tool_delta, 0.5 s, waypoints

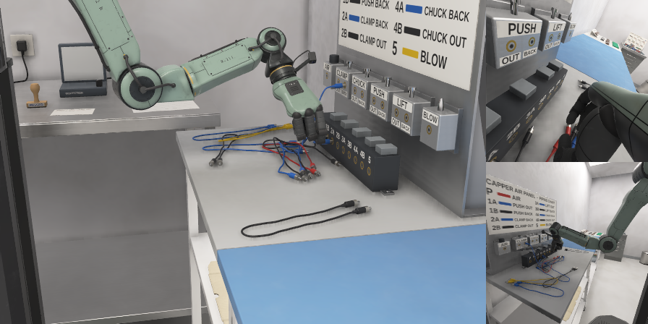R 169 409 1369, 22 97 7, 28 1 -96, 10, tips 23 35 129, 24 77 131, 8 52 89, -13 48 80. Base. Camera 477, 0 32 95, 100 1 0

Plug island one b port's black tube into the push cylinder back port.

R503503502499501500501t500500500i500500499m500500500r500500500 B500500500
